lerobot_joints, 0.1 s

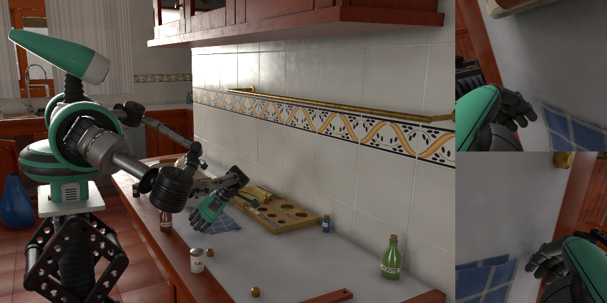R joints 56 53 -68 91 105 -93 162, 391 -163 40, -2 78 -62, -78 -40 -48, 46, tips 15 17 124, 21 77 125, 4 77 125, -13 78 122, -28 80 109. L joints 90 35 -114 83 133 -72 159, 418 56 43, -3 -80 -60, 78 -40 48, 46, tips 15 -16 124, 21 -77 125, 4 -78 126, -13 -78 122, -27 -80 109. Torso joints 333. Base. Camera -86 -1312 591, 43 87 -23, 90 -45 -1
{"right_j1.pos": 56.1, "right_j2.pos": 52.5, "right_j3.pos": -68.5, "right_j4.pos": 91.4, "right_j5.pos": 105.3, "right_j6.pos": -93.4, "right_j7.pos": 162.3, "right_grip.pos": 47, "right_thumb_x.pos": 15.2, "right_thumb_y.pos": 16.6, "right_thumb_z.pos": 124.3, "right_index_x.pos": 21.4, "right_index_y.pos": 77.1, "right_index_z.pos": 125.4, "right_middle_x.pos": 4.0, "right_middle_y.pos": 77.1, "right_middle_z.pos": 125.3, "right_ring_x.pos": -12.7, "right_ring_y.pos": 77.8, "right_ring_z.pos": 121.8, "right_little_x.pos": -27.7, "right_little_y.pos": 79.6, "right_little_z.pos": 109.3, "left_j1.pos": 90.1, "left_j2.pos": 34.5, "left_j3.pos": -114.2, "left_j4.pos": 82.9, "left_j5.pos": 132.9, "left_j6.pos": -72.2, "left_j7.pos": 159.1, "left_grip.pos": 48, "left_thumb_x.pos": 15.0, "left_thumb_y.pos": -16.5, "left_thumb_z.pos": 124.3, "left_index_x.pos": 21.2, "left_index_y.pos": -77.0, "left_index_z.pos": 125.3, "left_middle_x.pos": 3.6, "left_middle_y.pos": -77.5, "left_middle_z.pos": 125.6, "left_ring_x.pos": -12.9, "left_ring_y.pos": -78.0, "left_ring_z.pos": 121.5, "left_little_x.pos": -27.5, "left_little_y.pos": -79.5, "left_little_z.pos": 109.5, "t1.pos": 333.2, "forward.pos": 0.0, "left.pos": 0.0, "turn_left.pos": 0.0}

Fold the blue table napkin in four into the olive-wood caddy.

{"right_j1.pos": 56.1, "right_j2.pos": 54.0, "right_j3.pos": -67.9, "right_j4.pos": 93.5, "right_j5.pos": 106.0, "right_j6.pos": -93.8, "right_j7.pos": 163.1, "right_grip.pos": 48, "right_thumb_x.pos": 15.4, "right_thumb_y.pos": 17.1, "right_thumb_z.pos": 124.3, "right_index_x.pos": 21.3, "right_index_y.pos": 77.3, "right_index_z.pos": 125.5, "right_middle_x.pos": 4.0, "right_middle_y.pos": 77.4, "right_middle_z.pos": 125.3, "right_ring_x.pos": -12.6, "right_ring_y.pos": 78.4, "right_ring_z.pos": 121.8, "right_little_x.pos": -27.7, "right_little_y.pos": 79.1, "right_little_z.pos": 109.3, "left_j1.pos": 91.2, "left_j2.pos": 36.0, "left_j3.pos": -114.1, "left_j4.pos": 85.8, "left_j5.pos": 132.6, "left_j6.pos": -72.0, "left_j7.pos": 160.6, "left_grip.pos": 49, "left_thumb_x.pos": 15.1, "left_thumb_y.pos": -15.8, "left_thumb_z.pos": 124.3, "left_index_x.pos": 21.2, "left_index_y.pos": -77.5, "left_index_z.pos": 125.3, "left_middle_x.pos": 3.7, "left_middle_y.pos": -77.9, "left_middle_z.pos": 125.5, "left_ring_x.pos": -12.9, "left_ring_y.pos": -78.5, "left_ring_z.pos": 121.6, "left_little_x.pos": -27.5, "left_little_y.pos": -79.7, "left_little_z.pos": 109.4, "t1.pos": 333.2, "forward.pos": 0.0, "left.pos": 0.0, "turn_left.pos": 0.0}
